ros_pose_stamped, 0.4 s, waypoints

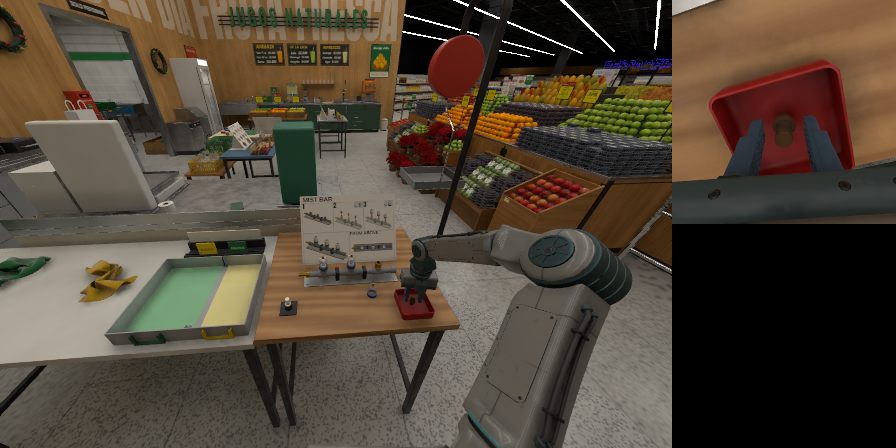R 561 -108 37, -1 0 -100, -9 -100 0, 36. Camera 13 152 691, 84 2 -53, 3 -100 0
pose: {position: {x: 0.5611, y: -0.1079, z: 0.0369}, orientation: {x: -0.999, y: 0.043, z: 0.004, w: 0.002}}
gripper: {position: 0.0359}

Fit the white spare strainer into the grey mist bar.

pose: {position: {x: 0.5610, y: -0.1029, z: 0.0669}, orientation: {x: -0.999, y: 0.044, z: 0.005, w: 0.002}}
